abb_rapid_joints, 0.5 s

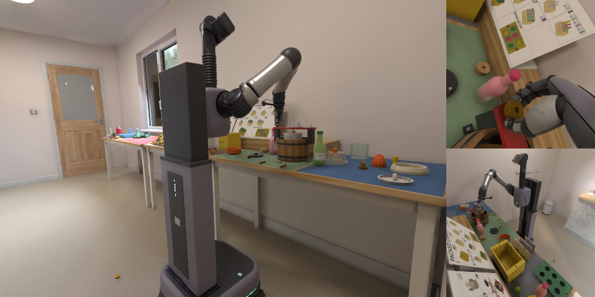R joints 140 32 39 107 -71 -31 29, 520 -49 945, -1 -1 -100, 85 53 -1, 22, tips 10 21 105, 20 56 105, 5 56 105, -8 35 48. Torso joints 683. Base. Camera -587 -796 998, 66 74 -15, 74 -67 -3
MoveAbsJ [139.8,32.2,39.4,107.2,-71.2,-31.4,28.7], vmax, fine, tool0;
g_MoveTo 22.3;
Set_thumb [9.9,21.2,104.5];
Set_index [20.0,56.4,105.2];
Set_middle [4.9,55.8,104.6];
Set_ring [-8.4,34.7,48.2];
Set_torso [682.7];
Set_base [0.0,0.0,0.0];

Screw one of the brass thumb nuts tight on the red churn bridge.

MoveAbsJ [149.2,-2.8,27.7,100.7,-62.6,-51.7,105.9], vmax, fine, tool0;
g_MoveTo 7.5;
Set_thumb [17.3,40.5,98.4];
Set_index [19.0,50.0,103.5];
Set_middle [4.9,50.0,102.7];
Set_ring [-8.4,35.7,47.2];
Set_base [0.1,0.1,0.0];
